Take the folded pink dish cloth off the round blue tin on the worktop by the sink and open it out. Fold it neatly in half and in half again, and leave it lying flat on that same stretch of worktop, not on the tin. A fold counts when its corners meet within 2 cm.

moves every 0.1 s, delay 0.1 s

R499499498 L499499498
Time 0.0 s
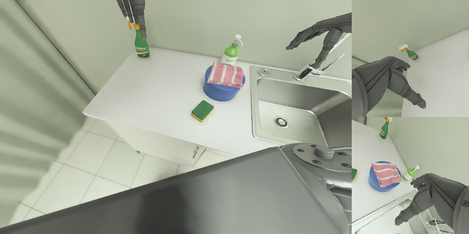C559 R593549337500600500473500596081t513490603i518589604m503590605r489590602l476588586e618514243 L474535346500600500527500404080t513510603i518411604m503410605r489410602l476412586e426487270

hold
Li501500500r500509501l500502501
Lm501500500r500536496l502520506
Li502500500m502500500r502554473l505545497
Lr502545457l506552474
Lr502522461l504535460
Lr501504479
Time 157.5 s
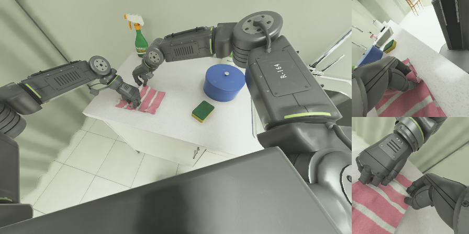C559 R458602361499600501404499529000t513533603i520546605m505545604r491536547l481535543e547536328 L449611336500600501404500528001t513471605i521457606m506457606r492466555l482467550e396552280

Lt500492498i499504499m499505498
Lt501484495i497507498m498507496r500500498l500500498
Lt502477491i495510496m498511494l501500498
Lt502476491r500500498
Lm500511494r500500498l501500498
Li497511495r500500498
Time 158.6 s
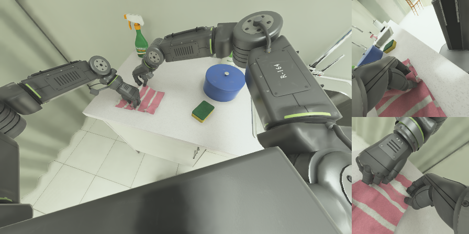C559 R458602361499600501404499529000t513533603i520546605m505545604r491536547l481535543e547536328 L449611336500600501404500528000t512470606i520457606m503459606r492466550l482467546e396552280

Li496510496r500499498l500499498
hold
R501497499 L501496499l500499499
R500491499 L501487499r500499499
R500485499 L502478499
R500480499 L503470499l500499499
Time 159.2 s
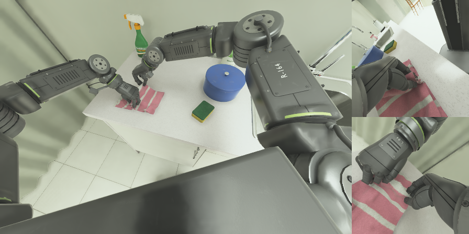C559 R458601361499600501404499529000t513533603i520546605m505545604r491536547l481535543e547535328 L449609336500600501404500528000t511470605i521459605m503459606r492465548l482465543e396551280

R500478498 L503467498r499499499e500482502
R500478499e499491498 L503467498e500478503
R499481499e498491498 L502472499e502477502
R500487499 L502481499
hold
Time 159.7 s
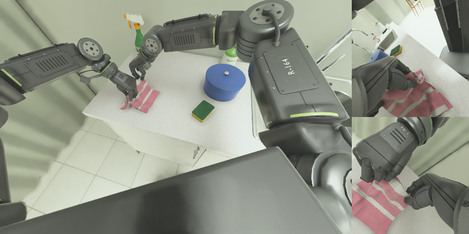C559 R457592361499600501404499529000t513533603i520546605m505545604r491536547l481535543e547531327 L450596336500600501404500528000t511470605i521459605m503459606r491464547l482465542e395543280

hold
hold
R496488500 L497488500
R491476501 L493476501
R488466502 L489466502e501478498
R488467502 L489465502e503477500
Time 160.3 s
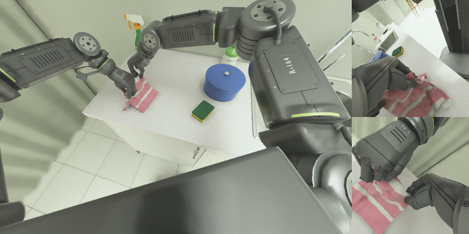C559 R456588361499600501404499529000t513533603i520546605m505545604r491536547l481535543e546529326 L449592336500600501404500528000t511470605i521459605m503459606r491464547l482465542e395540279

R491476501 L492475501e503482500
hold
hold
hold
L501499499
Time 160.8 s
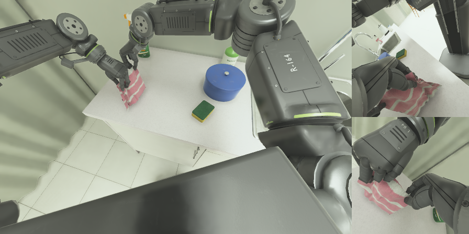C559 R452579362499600501404499529000t513533603i520546605m505545604r491536547l481535543e543526326 L446583337500600501404500528000t511470605i521459605m503459606r491464547l482465542e395534279

hold
hold
hold
R502499498
hold
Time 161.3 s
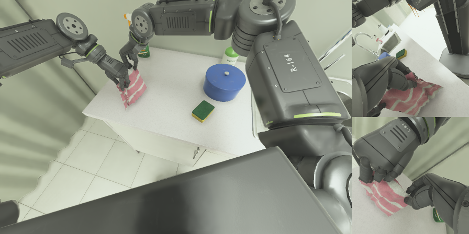C559 R452579362499600501404499529000t513533603i520546605m505545604r491536547l481535543e543526326 L446583337500600501404500528000t511470605i521459605m503459606r491464547l482465542e395534279

L501499498
R501499499
hold
hold
hold
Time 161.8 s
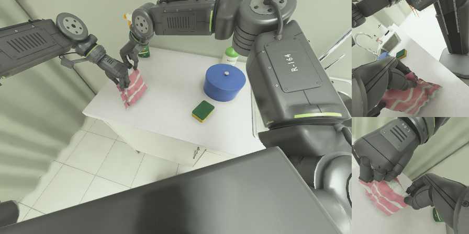C559 R453579362499600501404499529000t513533603i520546605m505545604r491536547l481535543e543526326 L446583337500600501404500528000t511470605i521459605m503459606r491464547l482465542e395534279

hold
R512505496 L511504497
R523510494 L521510495
R533515492 L531515493
R537517491e533501499 L535517492
